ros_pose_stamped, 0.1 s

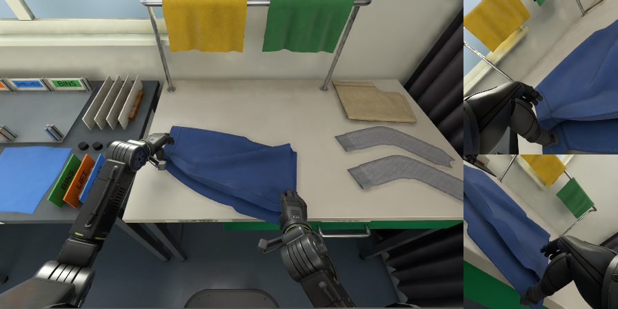R 364 -145 813, 33 -4 -94, 94 -11 33, 79, tips 12 -6 104, 18 86 105, 3 85 106, -11 84 103, -24 83 88. L 572 221 818, 23 -5 -97, -95 22 -23, 63, tips 12 -2 105, 18 -77 105, 3 -77 105, -10 -77 102, -23 -77 91. Base. Head 0 53. Camera 126 0 1392, 60 0 -80, 0 -100 0
right_pose: {position: {x: 0.3644, y: -0.1452, z: 0.8130}, orientation: {x: 0.736, y: 0.655, z: 0.110, w: 0.127}}
right_gripper: {position: 0.0791}
right_thumb: {thumb_x: 0.0124, thumb_y: -0.0063, thumb_z: 0.1043}
right_index: {index_x: 0.0175, index_y: 0.0859, index_z: 0.1052}
right_middle: {middle_x: 0.0032, middle_y: 0.0849, middle_z: 0.1056}
right_ring: {ring_x: -0.0105, ring_y: 0.0844, ring_z: 0.1026}
right_little: {little_x: -0.0235, little_y: 0.0830, little_z: 0.0884}
left_pose: {position: {x: 0.5723, y: 0.2209, z: 0.8177}, orientation: {x: -0.619, y: 0.777, z: -0.090, w: 0.073}}
left_gripper: {position: 0.0626}
left_thumb: {thumb_x: 0.0123, thumb_y: -0.0018, thumb_z: 0.1047}
left_index: {index_x: 0.0178, index_y: -0.0773, index_z: 0.1054}
left_middle: {middle_x: 0.0030, middle_y: -0.0767, middle_z: 0.1054}
left_ring: {ring_x: -0.0104, ring_y: -0.0774, ring_z: 0.1023}
left_little: {little_x: -0.0234, little_y: -0.0768, little_z: 0.0906}
base: {forward: 0.0000, left: 0.0000, turn_left: 0.000}
head: {pan: -0.001, tilt: 0.921}

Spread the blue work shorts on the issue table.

right_pose: {position: {x: 0.3655, y: -0.1427, z: 0.8138}, orientation: {x: 0.743, y: 0.655, z: 0.089, w: 0.103}}
right_gripper: {position: 0.0806}
right_thumb: {thumb_x: 0.0125, thumb_y: -0.0080, thumb_z: 0.1044}
right_index: {index_x: 0.0174, index_y: 0.0856, index_z: 0.1053}
right_middle: {middle_x: 0.0033, middle_y: 0.0864, middle_z: 0.1056}
right_ring: {ring_x: -0.0105, ring_y: 0.0870, ring_z: 0.1024}
right_little: {little_x: -0.0237, little_y: 0.0861, little_z: 0.0868}
left_pose: {position: {x: 0.5728, y: 0.2195, z: 0.8196}, orientation: {x: -0.611, y: 0.789, z: -0.049, w: 0.039}}
left_gripper: {position: 0.0635}
left_thumb: {thumb_x: 0.0123, thumb_y: -0.0013, thumb_z: 0.1047}
left_index: {index_x: 0.0177, index_y: -0.0777, index_z: 0.1054}
left_middle: {middle_x: 0.0031, middle_y: -0.0769, middle_z: 0.1054}
left_ring: {ring_x: -0.0104, ring_y: -0.0781, ring_z: 0.1023}
left_little: {little_x: -0.0233, little_y: -0.0771, little_z: 0.0905}
base: {forward: 0.0000, left: 0.0001, turn_left: 0.000}
